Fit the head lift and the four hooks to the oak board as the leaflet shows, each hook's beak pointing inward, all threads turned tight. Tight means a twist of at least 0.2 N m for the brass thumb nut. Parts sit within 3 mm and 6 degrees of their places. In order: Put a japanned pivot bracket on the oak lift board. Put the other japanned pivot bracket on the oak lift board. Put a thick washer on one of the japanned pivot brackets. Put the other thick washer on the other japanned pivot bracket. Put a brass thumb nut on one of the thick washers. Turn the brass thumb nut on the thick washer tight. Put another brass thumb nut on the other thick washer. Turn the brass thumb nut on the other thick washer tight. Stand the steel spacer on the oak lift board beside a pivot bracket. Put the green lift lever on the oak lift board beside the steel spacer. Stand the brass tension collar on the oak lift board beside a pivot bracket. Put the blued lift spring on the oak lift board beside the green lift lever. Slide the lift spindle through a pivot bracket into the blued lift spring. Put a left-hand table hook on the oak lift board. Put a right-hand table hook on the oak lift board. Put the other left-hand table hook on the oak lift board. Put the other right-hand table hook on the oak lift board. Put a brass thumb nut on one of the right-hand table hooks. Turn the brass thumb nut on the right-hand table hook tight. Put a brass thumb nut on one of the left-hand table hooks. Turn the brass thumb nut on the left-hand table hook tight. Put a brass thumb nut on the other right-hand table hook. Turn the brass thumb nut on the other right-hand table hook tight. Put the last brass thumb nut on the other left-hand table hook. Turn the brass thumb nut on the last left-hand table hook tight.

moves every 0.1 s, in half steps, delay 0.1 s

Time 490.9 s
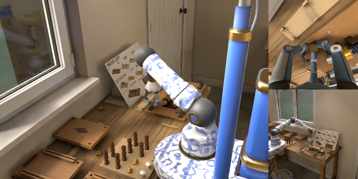C528 R520717601500600500600500498023t500481645i519507646m484512646e508615530

R500498500500384500500
R498500501500384500500m499500500e524484506
R500498500500384500500t500501500i499498499
R499498498500384500500
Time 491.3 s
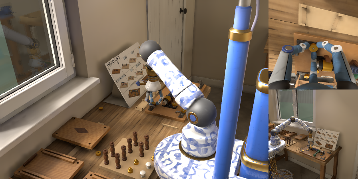C528 R520717601500600499565500576025t500480645i518509646m483512646e514611532

R500500500500384500500i500500499
R499500498500384500500
R502502499501384502500
R502502499501384502500
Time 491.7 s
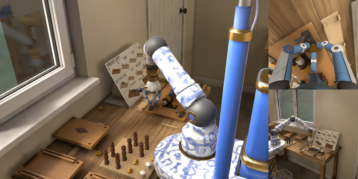C528 R520717600500600500482501598024t500481645i518508645m482512646e520607534

R502502499500384500500t500499501i499502501m499500500
R500502500500384500500t500502501i498501501e526494509
R500500500500400500500t500502501i497500501
R500500500500482500500t500499500i500501500m500499500
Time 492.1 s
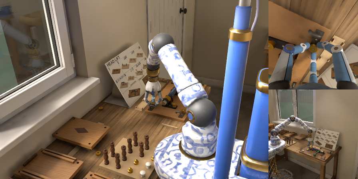C528 R520717600500600500413500549025t500481646i517510646m481512646e528604536

R500500500500570500500t500503498i495497497m506496497
R499500498499610498500t500508496i490494494m512493495
R500500500499618498500t500511495i487492493m514491493
R501500502500616500500i488494494
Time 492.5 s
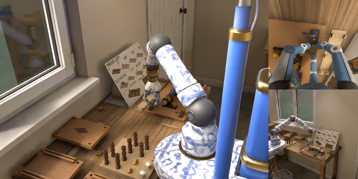C528 R520717600500600499447501585020t500483645i515507645m484511645e525605536

R500498500500616500500i487496495m512490494
R500498500500616500500m511490494
R500500500500616500500i486497494m511489494
R503500500500616500500e467520488
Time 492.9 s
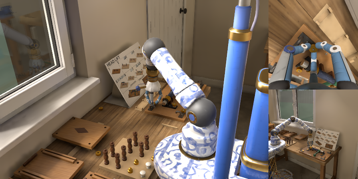C528 R519717600500600499532501595019t500484645i515507645m484511645e518608534

R502500499500618500500
R503500497500616500500
R503500497499616498500t500506497i489498495m508492495
R503500497499616498500t500502499i496499499m503497499
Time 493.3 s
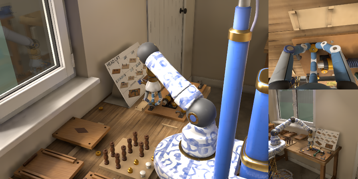C528 R520717601500600500589500545019t500483645i515507645m484511645e512612531

R502500496500608500500t500500499i500501500m499500500
R502500496500566500500t500499500i501501500m499501500
R500500497498524501500t500499500i500502500m498501500
hold
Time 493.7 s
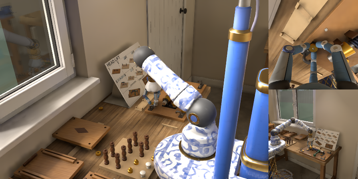C528 R520717601500600500596500473023t500481645i518507646m484512646e507616530

R502500499m499500500
R502500499500490500500i498502499
R502498499502450499500m501500500e503494500
R500494500502406499500
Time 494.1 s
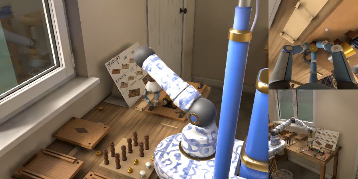C528 R520717601499600500597500475024t500480645i519507646m483512646e508616530

R500494500500388500500t500501499i498501499
R500496500500384500500
R499498498500382500500i498499499
R499500498500384500500i499498499
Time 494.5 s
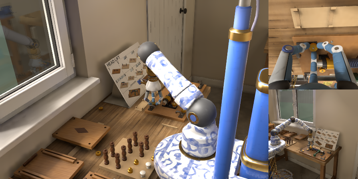C528 R520716601500600500580500560024t500481645i517511645m484512646e512612531

R500500500500384500500i499497499
R500500500500384500500i499497500
R499500498500384500500e528488508
R500502497500384500500i499497500
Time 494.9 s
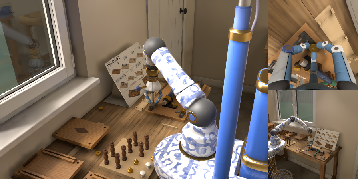C528 R520717600500600500504500600023t500481645i517509645m483512646e519607533

R502502499498386501500
R502502499498384501500t500498502i501501501m498499500
R500500500500384500500t500501502i501503501
R500500500501400502500
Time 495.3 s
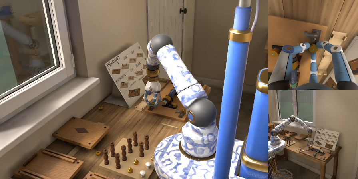C528 R520717600500600499425501566025t500480646i518508646m481511646e526605536

R500500500500482500500t500500499i498500500m502499500
R500500500500570500500t500504498i492496497m508496497e472506492
R497500500500610500500t500509496i486492494m514492494
R500500500500616500500t500511496i486492493m515491493
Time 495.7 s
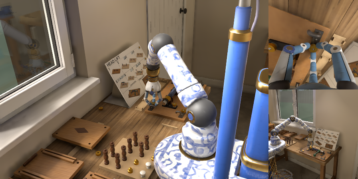C528 R520717600500600500422500562023t500481646i516509646m482511646e527605536

R501500502500618500500i488495494m513490493
R500500500500616500500t500509496i487496494
R500500500500616500500i486497494m511489494
R502500499500616500500m511488493
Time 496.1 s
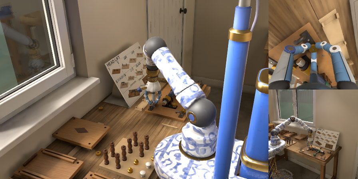C528 R519717600500600500499500600019t500483645i515506645m484512646e520607534

R502500499498616501500
R502500499498616501500e467522491
R503500497499616498500
R503500497499616498500t500506497i489497495m508491495
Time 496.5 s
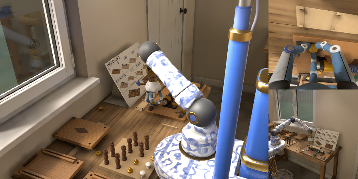C528 R520717601499600500584501555019t500483645i515507646m484511646e513611532

R503500497499618498500t500502499i496499499m503497499
R502500496499602498500t500499500i500501500m499500500
R502496496500516500500i501502500m499501500
R500496497500428500500t500499500i500502500m498501500
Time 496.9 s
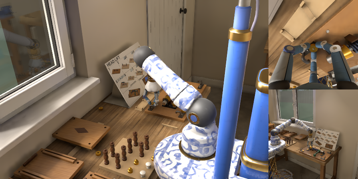C528 R520717601500600500599500484022t500481646i518506646m484511646e507616530

R502496499500390500500t500499500m498501500e521482506
R500496500500384500500i500500499m499500500
R499498498500384500500
R499500498501382502500
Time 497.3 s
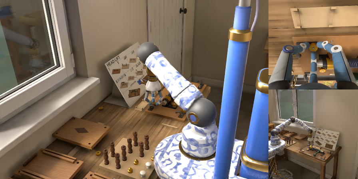C528 R520716601500600500580500560025t500480646i519509646m482512646e511612531

R500500500501384502500
R500498500500384500500
R499500498500384500500i499499499m501500500
R502502499500384500500t500499500i500501500m500500501
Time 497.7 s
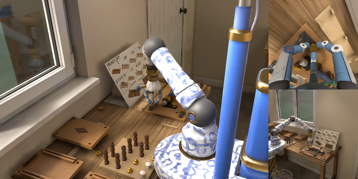C528 R520717600500600500515500599025t500480646i519508646m482512646e518607533

R502502499500384500500m501500500
R502504499500384500500t500501500i499502501m499500500e526492509
R500502500500384500500t500503501i497500501
R500500500500400500500t500503501
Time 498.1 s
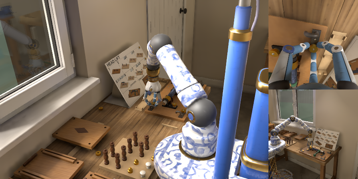C528 R520717600500600500425500566026t500480646i518510646m481512646e525605536

R500498500500482500500t500500499i498499499m503498499
R500500500500570500500t500504497i494496496m509494496
R499500498500610500500t500508496i489494494m513492494
R500500500500618500500t500510496i488494494m513491494
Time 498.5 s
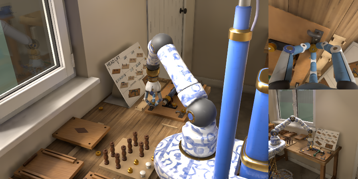C528 R520717600500600500421500562022t500481646i516508645m482511646e527605536

R500500500500616500500m512491494
R500498500500616500500i488496494
R500498500498616501500m511490493e465518490
R500500500498616501500i488497494m510489493
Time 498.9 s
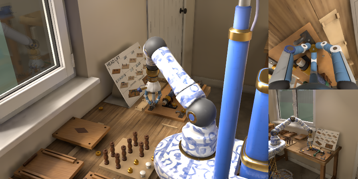C528 R520717600500600500499500600019t500483645i515507645m484512646e520607534

R502500499499616498500
R502500499499618498500
R502498499500618500500
R503498497500616500500t500506497i490498496m507492496
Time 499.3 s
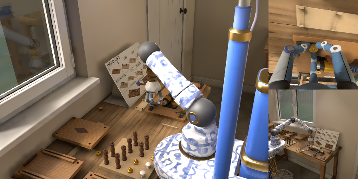C528 R520717601500600499584501554019t500483645i516507645m485511645e513612532

R503500497499616498500t500502499i496499499m502497499
R503500497499608498500t500500499i500501500m499500500e471524490
R502498496500566500500t500499500i501501500m499501500
R502500496500522500500i500502500m498501500
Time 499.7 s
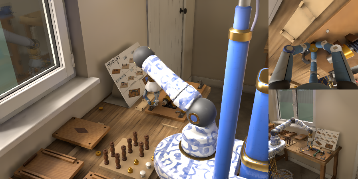C528 R520717601500600500597500476022t500481646i518506645m484511645e507616530

hold
Rm501500500
R500500500500492500500i498502499m501500500
R500498500500452500500
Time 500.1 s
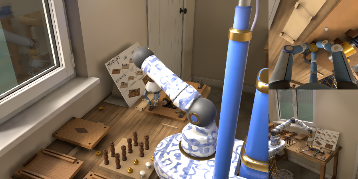C528 R520717600500600500596500473024t500480646i519507646m484512645e506617530

R500494500500406500500t500501499i498501499
R500494500500386500500i498500499
R500496500500384500500
R500500500501384502500
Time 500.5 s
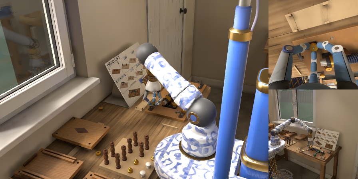C528 R520717600500600499595500531024t500481645i518510645m484512645e510613531

R500500500501384502500e524484506
R500498500500384500500i499498499
R499500498500384500500
R499500498500384500500i499497500
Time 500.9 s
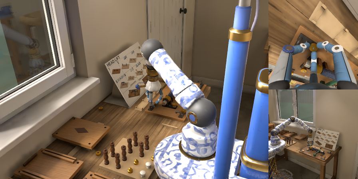C528 R520717600500600499525501597023t500481645i518509645m484512645e516609533

R500502500500384500500i499498500
R500502500500384500500
R502502499501384502500t500499502i502503502m497499501
R502502499500384500500t500501502
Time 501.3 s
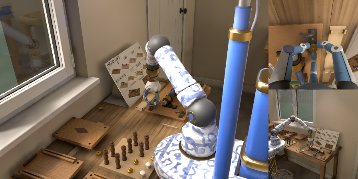C528 R520717600500600500441500580023t500481645i517508645m483512646e523606535

R500500500500402500500t500501500i497500500m503497499
R499500498500484500500t500507496i489494495m512493495
R499500498500570500500t500511494i484491492m516490492
R499500498500608500500t500508497i489494495m512492495
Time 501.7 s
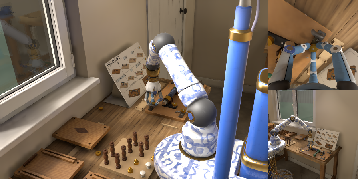C528 R520717600500600500416500554021t500483645i516508645m483511646e528604536

R500498500498616501500t500509496i489494494m513491493e461514488
R500498500498618501500i488494494m514490493
R500500500499618498500
R500500500499618498500m513490493
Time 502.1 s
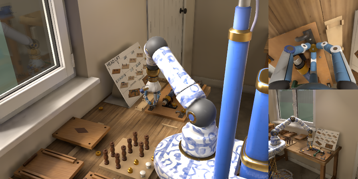C528 R520717600500600499488501599020t500483645i515508645m484511646e521607534

R502500499500618500500
R502500499500616500500
R502500499500616500500
R502500499500618500500i487493493m511489493
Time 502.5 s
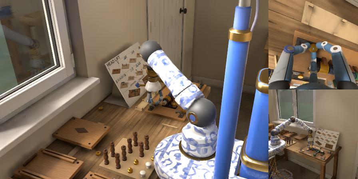C528 R520717601500600499569500572020t500483645i516508645m485511646e514611533

R500500497499618498500t500507497i490495495m508492495
R500500497499616498500t500503499i496499499m503497499e468524490
R500500497500600500500t500499500i500501500m500501500
R500496497500518500500i500501500m499501500
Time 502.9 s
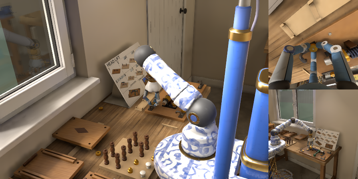C528 R520717601500600499600500493021t500482646i517508646m485511646e508615531

R500494500500430500500t500499500i500502500m498500500
R500496500500390500500
R500498500500384500500t500499499i500499499e522482505
R500498500501384502500
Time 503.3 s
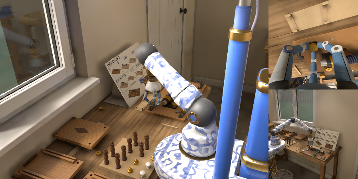C528 R520717600500600499595500530025t500480646i518510646m483511646e510613531

R499498498501384502500
R500498500500382500500
R500500500500384500500
R500500500500384500500t500500501
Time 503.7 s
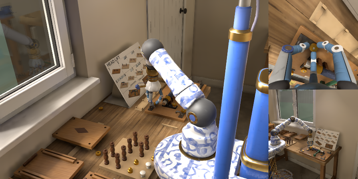C528 R520717600500600499526500597025t500480645i518509646m482511646e516609533

R500502500500384500500m500501500
R499502498500384500500e526490509
R502502499500384500500t500500501i499501501m501498500
R502502499500384500500t500503501i497500501m499499500
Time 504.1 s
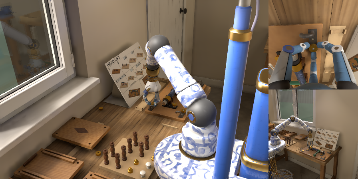C528 R520717600500600500441500581026t500480646i518509646m482512646e523606535

R500500500500400500500i497499501
R500500500500482500500t500502499i498499499m503498499
R499500498500570500500t500505497i494496497m509495497
R499500498500610500500t500509495i489494494m513492494
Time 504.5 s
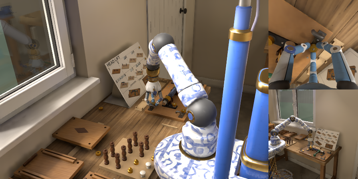C528 R520717600500600500416500554022t500482646i516509646m482511646e528604536

R500500500498618501500t500511495i486493493m515490492
R500500500498618501500i487494493e463516489
R500500500500616500500t500509496
R500498500500616500500i486495493
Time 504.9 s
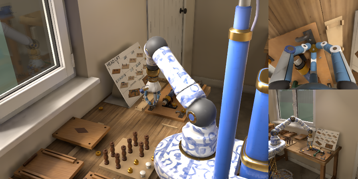C528 R520718600500600499488501599019t500484645i515507645m484511646e521607534

R502498499499616498500
R502500499499616498500m513489492
R502500499500616500500
R503498497500616500500
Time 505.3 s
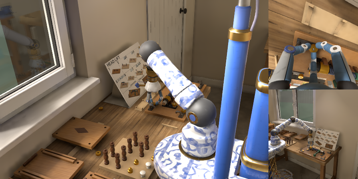C528 R519718601500600499570500572019t500484645i516507645m484511646e514611532

R503500497499616498500t500506497i489497495m510492495
R503500497499618498500t500502499i496499499m503497499e470524489
R502500496500608500500t500500499i500501500m499500500
R502500496500566500500t500500499i500502500m498501500
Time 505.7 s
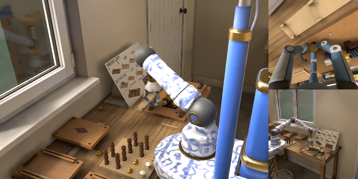C528 R520717601500600500600500491021t500482646i517506646m484511646e508615531

R502500496500524500500t500499500i500502500
Rt500499500m498501500
Ri499501499m499500500
R500498500500492500500i499501499
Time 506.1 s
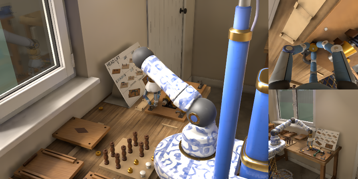C528 R520717600500600500596500472025t500480646i519508646m483512646e506617530

R500496500500456500500
R500494500500416500500
R498496501500398500500e518484506
R498498501500398500500t500501499i499499499
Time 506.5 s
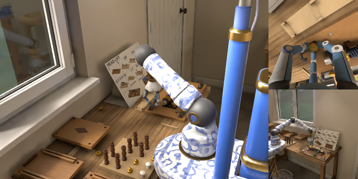C528 R520717600500600500599500514026t500480646i519510646m482511646e508614530

R500500500500398500500t500500499i500499500
R500498500500396500500t500499500
R499498498500396500500
R499500498500398500500t500499501i500501500
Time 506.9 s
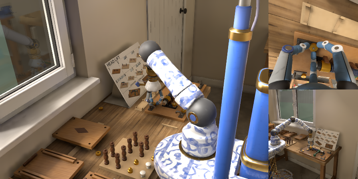C528 R520717600500600500559500581025t500480645i519509646m482511646e513611532

R500502500501398502500t500498501i501502501m499500501
R500502500500396500500
R500502500500396500500e522492508
R500502500500398500500
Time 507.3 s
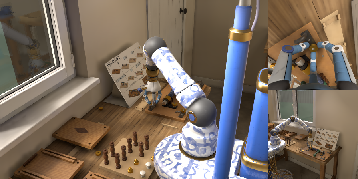C528 R520717600500600500484500599028t500478646i519510646m481512647e519607534

R502500499500398500500
R502500499500404500500t500501501i498499500m503498500
R502500499500442500500t500504501i496498500m505497500
R500500500500480500500i496498500m505497500
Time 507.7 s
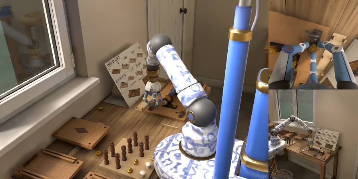C528 R520718600500600500427500568028t500478646i519510647m481511647e525605536

Rt500506500i495498500m500500499
Rt500501500i495498500
Rt500508496i491495495m513493494
Rt500514493i484490490m522488489
Rt500516492i483490489m523487488
